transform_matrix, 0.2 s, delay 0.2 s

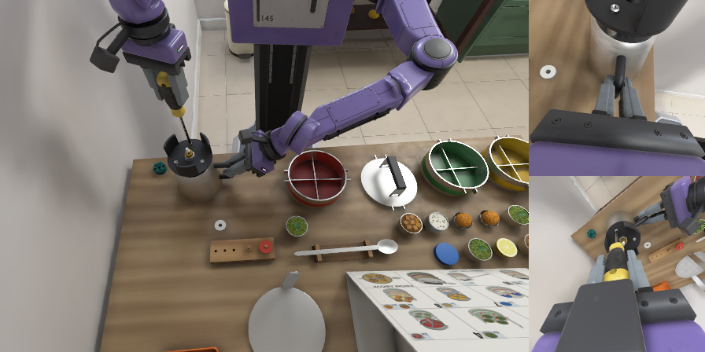R 501 -233 288, 1 0 -100, 30 95 0, 33. L 526 -142 61, 7 -76 -64, -100 -9 0, 14. Base. Camera 896 -50 674, -50 -1 -87, -3 100 1
right matrix: -0.954 0.300 0.007 0.501 0.300 0.954 0.003 -0.233 -0.006 0.005 -1.000 0.288; gripper: 0.033
left matrix: 0.059 -0.996 0.065 0.526 -0.639 -0.088 -0.764 -0.142 0.767 0.003 -0.641 0.061; gripper: 0.014
base: 0.000 0.000 0.000

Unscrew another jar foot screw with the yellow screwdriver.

right matrix: -0.820 0.572 0.004 0.504 0.572 0.820 0.004 -0.225 -0.001 0.006 -1.000 0.298; gripper: 0.000
left matrix: 0.057 -0.996 0.066 0.526 -0.639 -0.088 -0.764 -0.142 0.767 0.001 -0.642 0.061; gripper: 0.000
